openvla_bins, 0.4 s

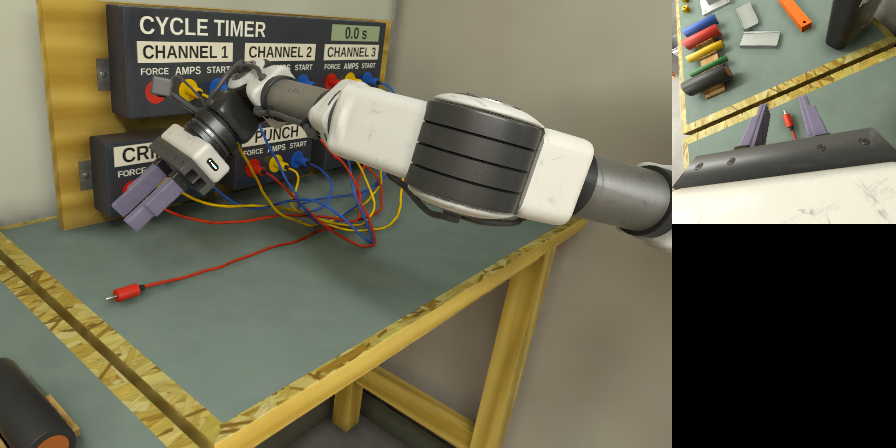R -251 -15 675, -68 71 -20, -58 -35 73, 42. Base. Camera 378, 9 -92 -38

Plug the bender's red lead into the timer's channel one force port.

126 167 140 130 96 116 97 128 128 128
